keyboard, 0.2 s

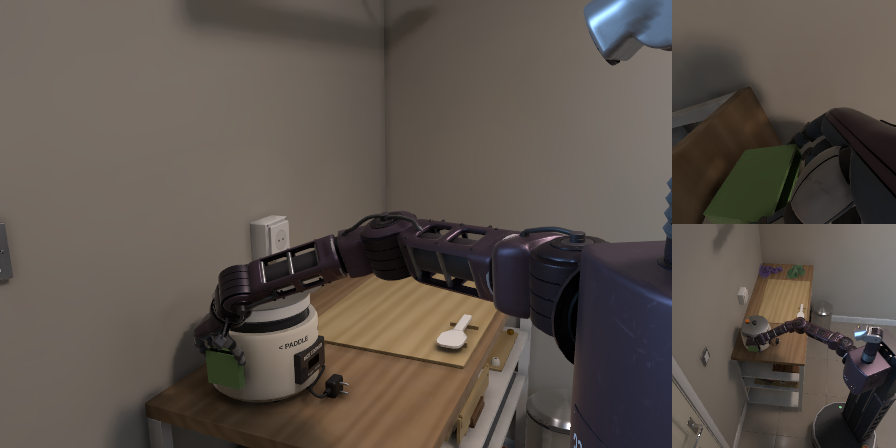R -222 470 983, 19 91 37, -89 0 45, 46, tips 12 -1 104, 12 78 105, 5 37 53, -9 35 47, -18 35 43. Base. Camera 588, -1 22 97, 100 3 0

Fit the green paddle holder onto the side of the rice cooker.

> z2 thumb -2 -23 0 index -1 22 -1
